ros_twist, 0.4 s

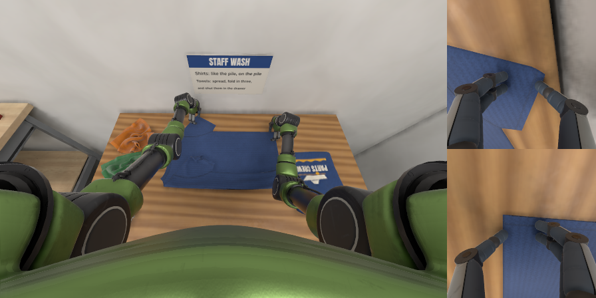R 619 -316 838, -3 0 -100, -98 -17 3, 45, tips 0 -31 145, 12 31 147, -12 31 147. L 749 184 839, -3 0 -100, 92 -40 -2, 44, tips 0 31 145, 12 -31 147, -12 -30 147. Base. Head 0 63. Camera 98 -1 1663, 45 0 -89, 0 -100 0

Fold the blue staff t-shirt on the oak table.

right_twist: {linear: {x: -0.005, y: 0.000, z: -0.004}, angular: {x: 0.00, y: 0.00, z: 0.00}}
right_gripper: {position: 0.021}
right_thumb: {thumb_x: 0.000, thumb_y: 0.037, thumb_z: -0.010}
right_index: {index_x: 0.000, index_y: -0.031, index_z: -0.007}
right_middle: {middle_x: 0.000, middle_y: -0.030, middle_z: -0.007}
left_twist: {linear: {x: -0.005, y: 0.002, z: -0.003}, angular: {x: 0.00, y: 0.00, z: 0.00}}
left_gripper: {position: 0.021}
left_thumb: {thumb_x: 0.000, thumb_y: -0.039, thumb_z: -0.012}
left_index: {index_x: 0.000, index_y: 0.032, index_z: -0.007}
left_middle: {middle_x: 0.000, middle_y: 0.030, middle_z: -0.007}
cmd_vel: {linear: {x: 0.000, y: 0.000}, angular: {z: 0.000}}
head: {pan: 0.00, tilt: 0.00}
